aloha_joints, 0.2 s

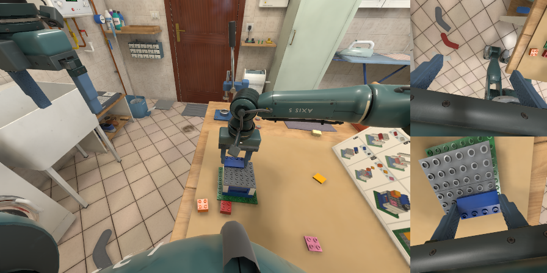R joints 100 18 -105 96 -83 77 -107, 440 -29 102, 2 0 -100, -5 100 0, 63. L joints -6 121 32 113 128 -98 36, 332 328 337, 0 0 -100, 0 -100 0, 110. Torso joints 371. Base. Camera 110 13 486, 74 12 -66, 16 -99 0
[-0.107, 2.111, 0.557, 1.969, 2.234, -1.704, 0.630, 1.00, 1.740, 0.320, -1.830, 1.682, -1.451, 1.351, -1.859, 0.57, 0.371, 0.000, 0.000, 0.000]

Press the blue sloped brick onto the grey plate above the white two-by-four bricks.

[-0.109, 2.114, 0.558, 1.965, 2.236, -1.705, 0.628, 1.00, 1.736, 0.321, -1.834, 1.688, -1.456, 1.346, -1.854, 0.48, 0.370, 0.000, 0.000, 0.000]
